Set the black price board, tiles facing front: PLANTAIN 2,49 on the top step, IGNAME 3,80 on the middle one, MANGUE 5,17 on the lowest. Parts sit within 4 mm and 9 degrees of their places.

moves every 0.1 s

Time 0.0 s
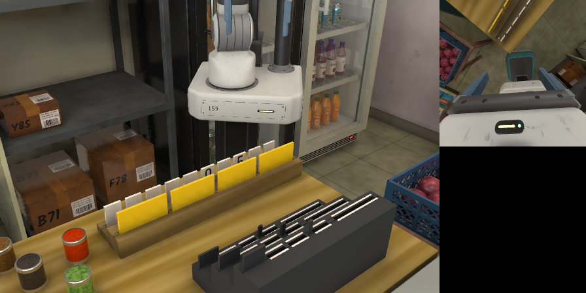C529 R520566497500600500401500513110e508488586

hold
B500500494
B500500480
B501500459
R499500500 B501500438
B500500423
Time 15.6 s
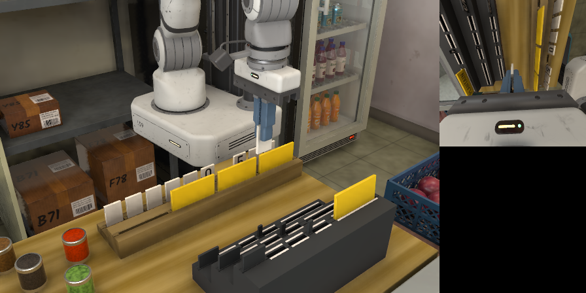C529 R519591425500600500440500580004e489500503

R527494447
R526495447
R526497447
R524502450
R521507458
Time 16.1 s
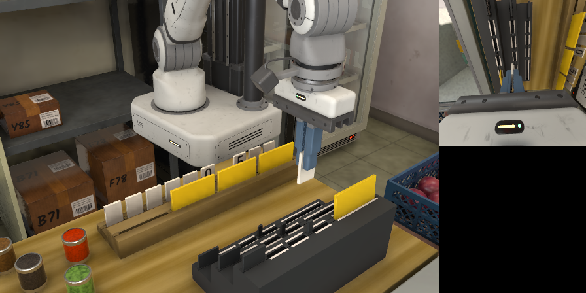C529 R534589396500600501440499580004e499519480

R514512471
R507515485
R502513495
hold
R500502500
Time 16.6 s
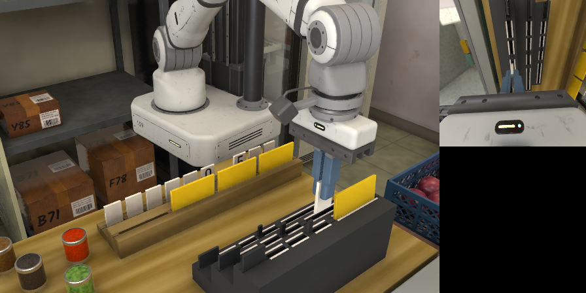C529 R538595388500600500440500580004e502528473

hold
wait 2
R500507500
R500515500
R500519500
R500518500
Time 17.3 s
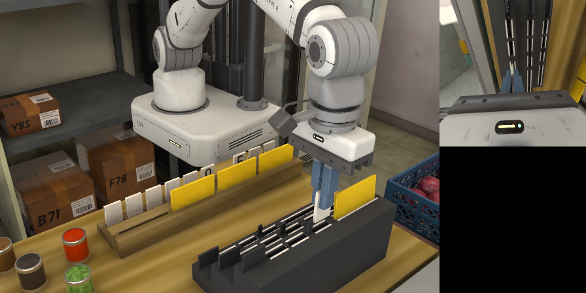C529 R538600388500600500440500580004e502529473

R500515500
R500513500
R500510500
R500508500
hold
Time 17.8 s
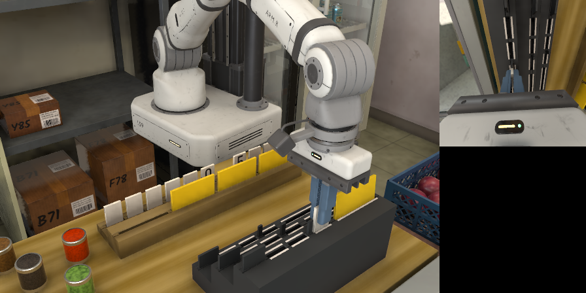C529 R538606388500600500440500580004e503530472

hold
R500501500500500500513
hold
hold
hold
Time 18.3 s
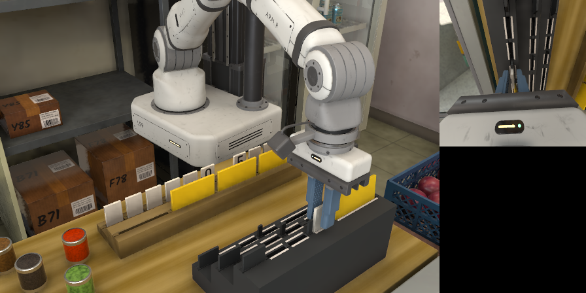C529 R538607388500600500440500580017e503530472

R500498501500500500507
R500492500
R498484501
R492477503
R484475506
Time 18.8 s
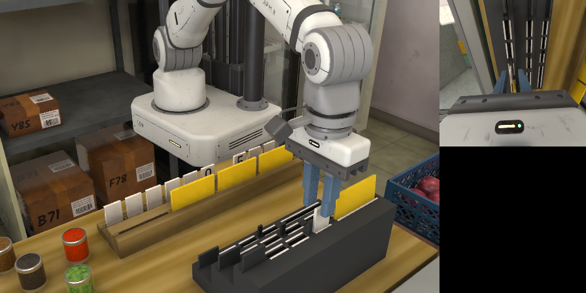C529 R536600389500600500440500580024e502528473

R470482511
R458493516
R450502520
R447507521
R447511521
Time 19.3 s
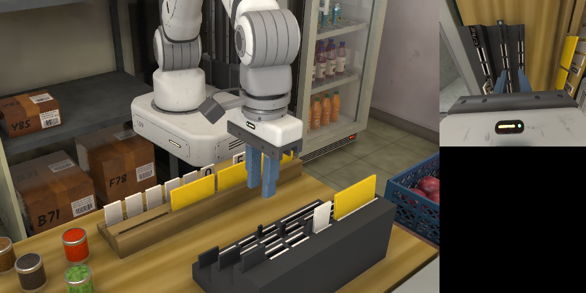C529 R516599396501600500440501580024e490515482

R447511521
R447511521
R447511521
R447512520
R447511520
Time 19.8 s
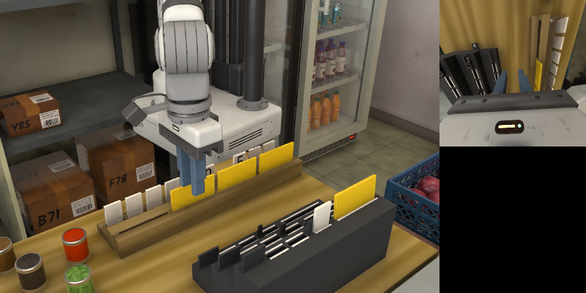C529 R487605407501600500440501580024e478507489

R447511521
R447512521
R447514520
R449517519
R454524518
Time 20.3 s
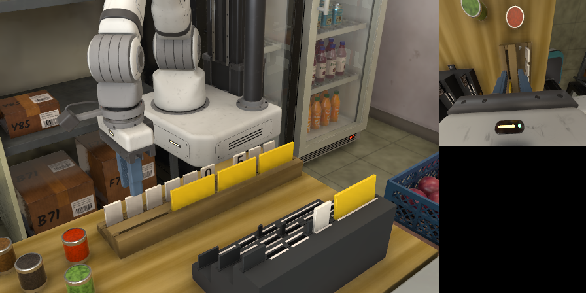C529 R460613417501600500440501580024e467503494

R461531516
R474535511
R486533505
R496526502
R499519501
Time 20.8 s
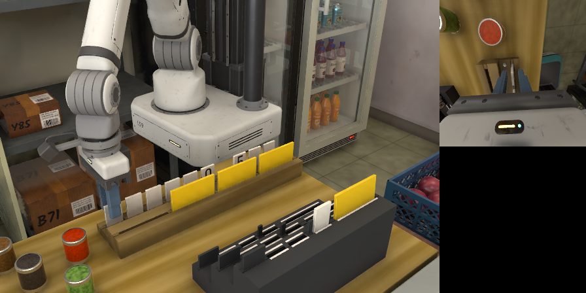C529 R450628420501600500440500580024e461507489

R500510500
hold
R501500500
hold
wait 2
R500500500500500500476
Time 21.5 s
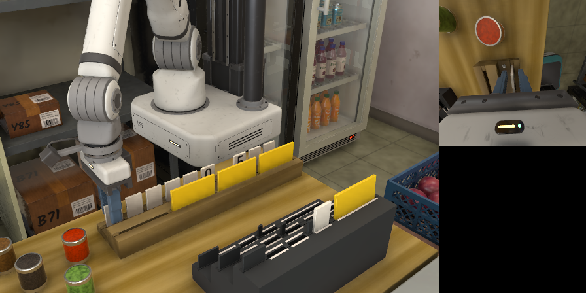C529 R450630420500600500440500580024e461508488

hold
hold
hold
R500499500
hold
